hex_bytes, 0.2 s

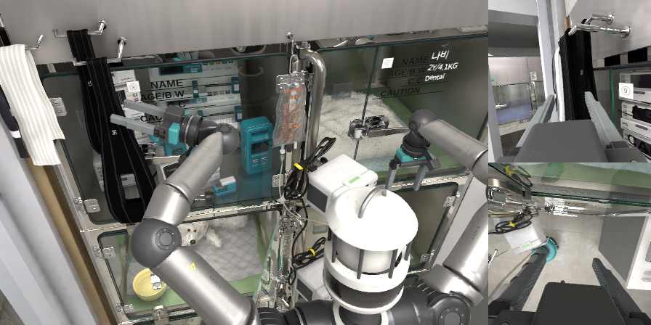R 453 800 866, 0 100 0, 98 0 18, 80. L -271 454 746, -96 -19 21, 21 0 98, 52. Camera 2267, -1 63 78, 100 1 0

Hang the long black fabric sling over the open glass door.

80080080080080080000080980F92E800800800594
